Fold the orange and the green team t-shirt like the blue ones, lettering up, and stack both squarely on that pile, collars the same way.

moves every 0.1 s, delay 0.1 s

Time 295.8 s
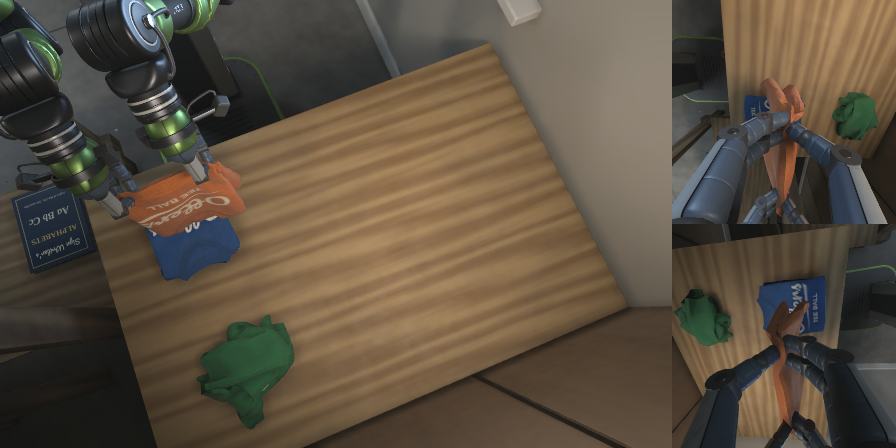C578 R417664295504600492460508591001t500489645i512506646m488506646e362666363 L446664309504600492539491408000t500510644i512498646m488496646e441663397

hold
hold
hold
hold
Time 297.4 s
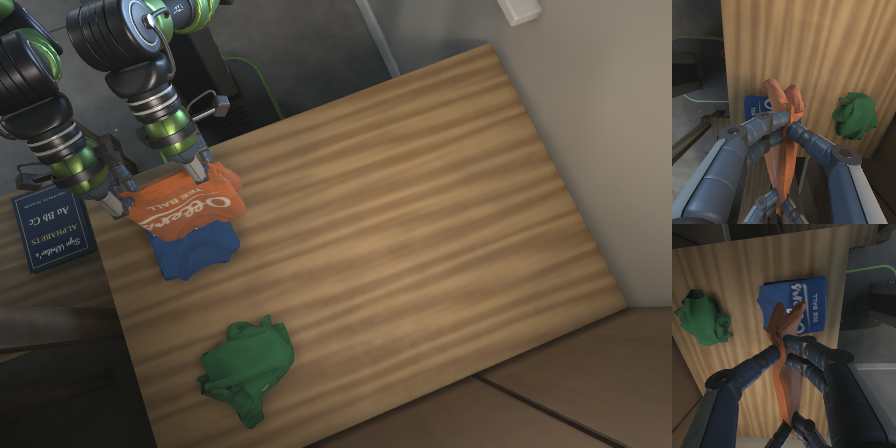C578 R417664295504600492460508591001t500489645i512506646m488506646e362666363 L446664309504600492539491408000t500510644i512498646m488496646e441663397

R500499488 L500499488
R500500475500501500500 L500500476
R500500465 L500500466500499500500
R499501462500502500500 L500501463
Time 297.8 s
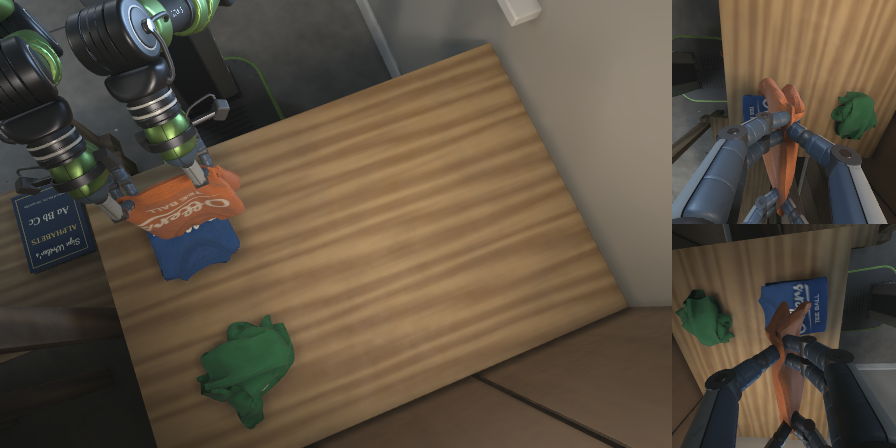C578 R417664291504600492461508592001t500489645i512506646m488506646e364664360 L446664304504600492539492408000t500510644i512498646m488496646e441661393

R500501463 L500501463
R500501465499502499500 L500501465
R500501467499502499500 L500501468
R500501469499502499500 L500501470499499500500
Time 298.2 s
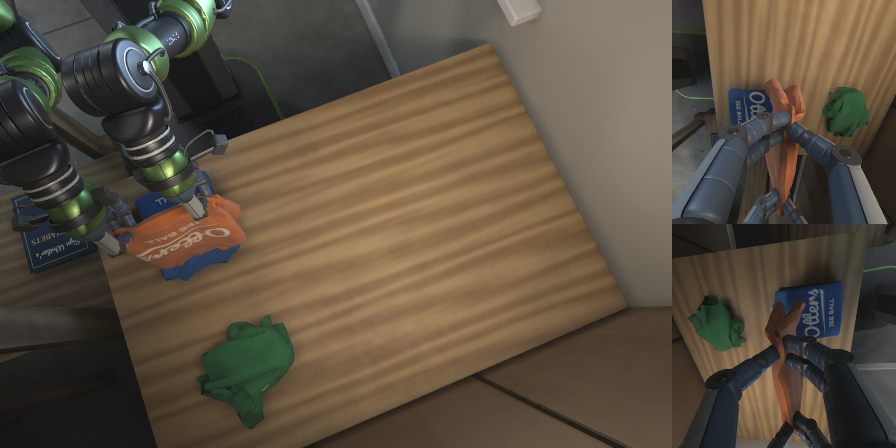C578 R417665279504600493463508592001t500489645i512506646m488506646e366662353 L446665292504600493540492409000t500510644i512498646m488496646e441657384

R501502470 L501502471
R502502471500502500500 L502502472
R502503473 L502503474
R502503476499502500500 L502503477
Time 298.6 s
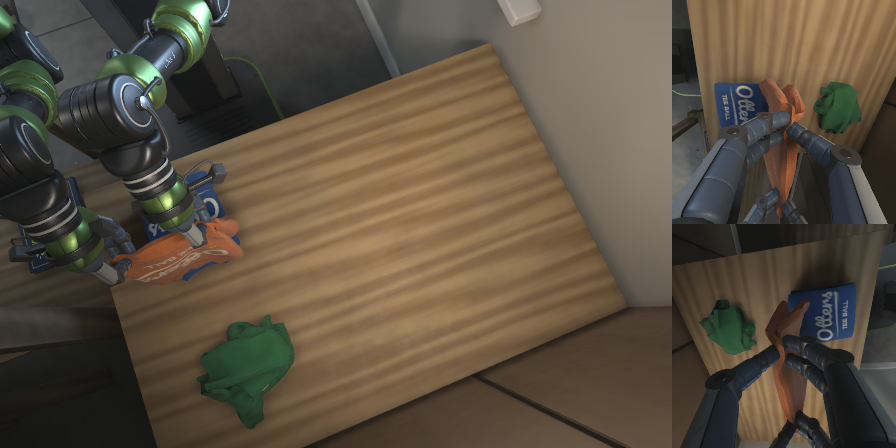C578 R418666268504600493464508593001t500489645i512506646m488506646e369659347 L446666282504600493541492409000t500510644i512498646m488496646e441653377

R503504479499502500500 L503504479499499500500
R503504481 L504504481
R504504483 L505504483
R505505484500502499500 L505505485
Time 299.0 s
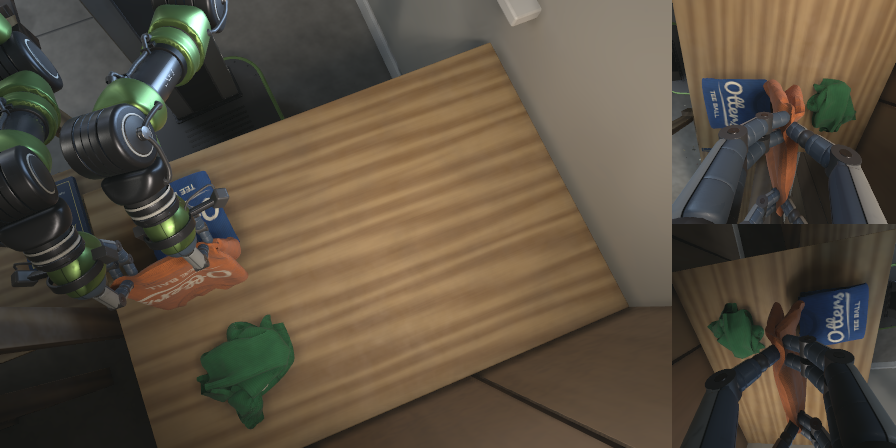C578 R419667261504600492466508594001t500489645i512506646m488506646e370657344 L447667275504600492542491410000t500510644i512498646m488496646e441649373

R506506486 L506506486
R506508487 L506508488
R506511488499500500500 L506511489
R506513489 L506513489
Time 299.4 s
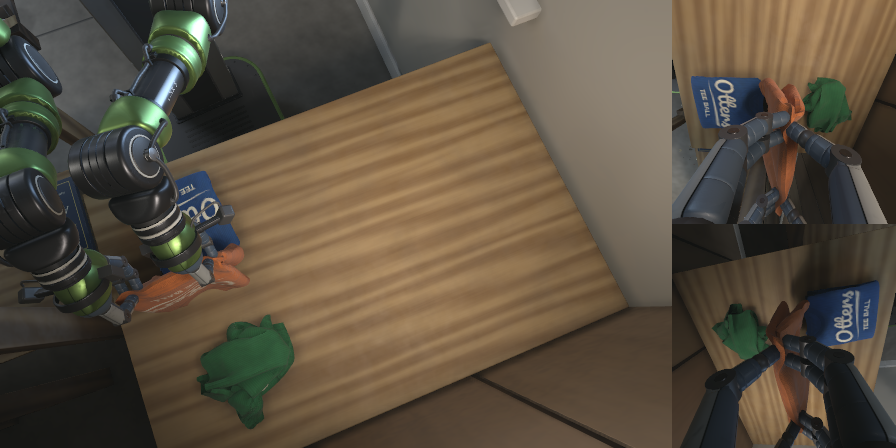C578 R420670256504600493468508594001t500489645i512506646m488506646e371656341 L449670270504600492542491410000t500510644i512498646m488496646e442648371

R505516491 L505515490
R504517492 L505517492
R503516494 L504517494
R502515496 L503516496
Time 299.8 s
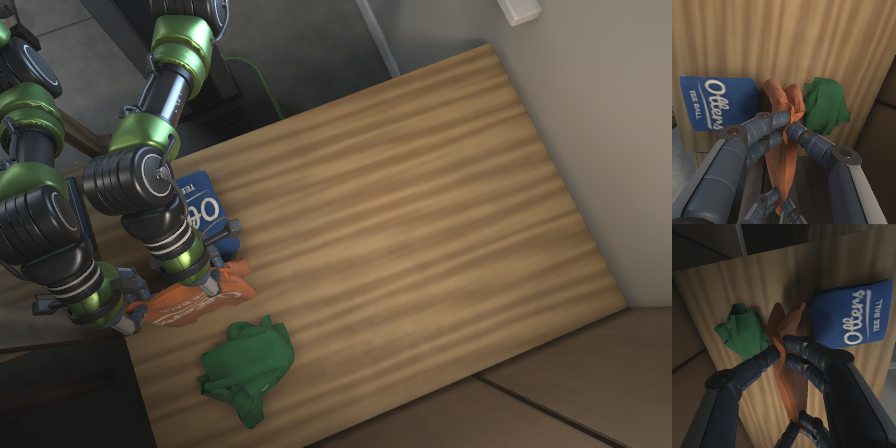C578 R422675252504600492467509594001t500489645i512506646m488506646e371655340 L451675266504600492542491410000t500510644i512498646m488496646e443647370

R501514499 L501514500499499500500
R499513503499500499500 L499513504
R497512507498500499500 L498511508498500499500
R495510510497500499500 L496510510497500499500
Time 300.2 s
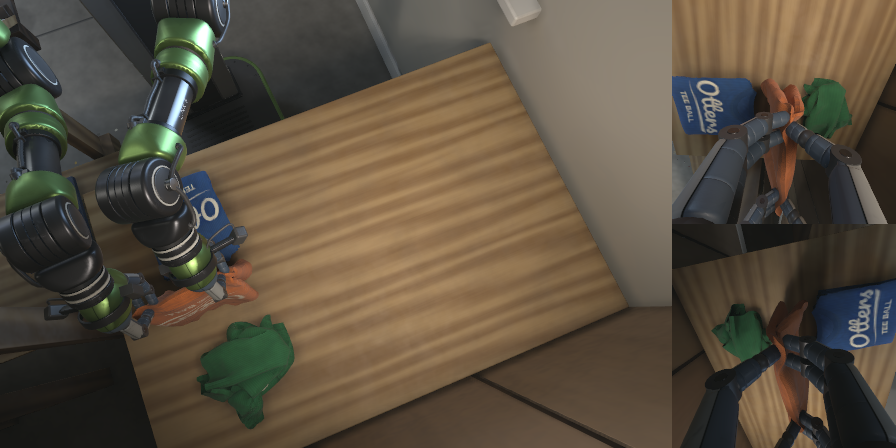C578 R422680252504600492467509594001t500489645i512506646m488506646e370656342 L451680266504600492542491410000t500510644i512498646m488496646e443648371

R494509513 L495509512
R494509515497500499500 L494510515498500499500
R494509516 L493509516498500499500
R493510516498500499500 L493510517498500498500
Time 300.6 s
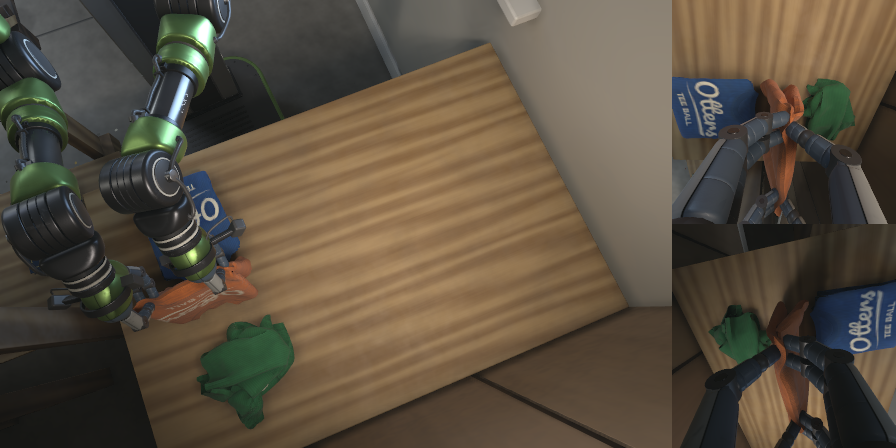C578 R421683255505599489467512594001t500489645i512506646m488506646e367660347 L449683269505599489542488410000t500510644i512498646m488496646e442652376

R493509517498500499500 L492509517497500499500
R492509517497500499500 L492509518497500499500
R491508519497500499500 L492508519497500499500
R491507520497500498500 L491507520
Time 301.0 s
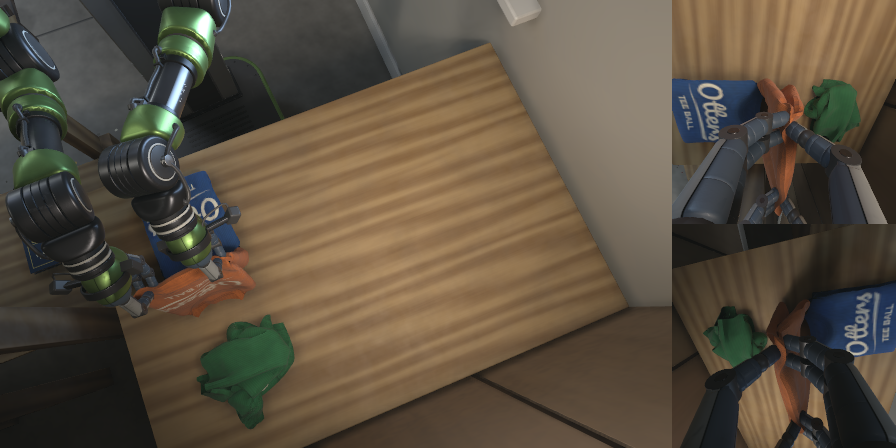C578 R418686260507599486468515593001t500489645i512506646m488506646e363663354 L447686274507599486542485411000t500510644i512498646m488496646e441656383

R490507522497500498500 L490508522498500498500
R489508523 L490507523497500498500
R489508524497500499500 L489507524
R489506524 L489506524497500499500
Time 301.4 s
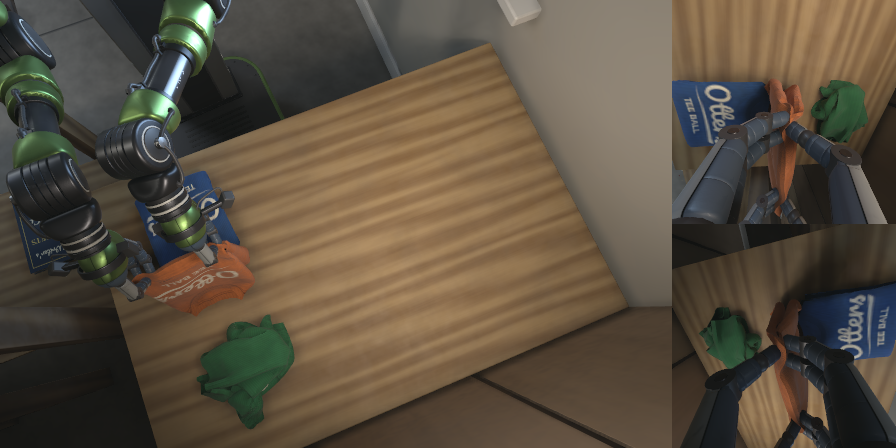C578 R415689267509598483468519593001t500489645i512506646m488506646e358666362 L444689281509598483542481411000t500510644i512498646m488496646e440660390

R492504518498500499500 L492505518
L496502511
hold
hold
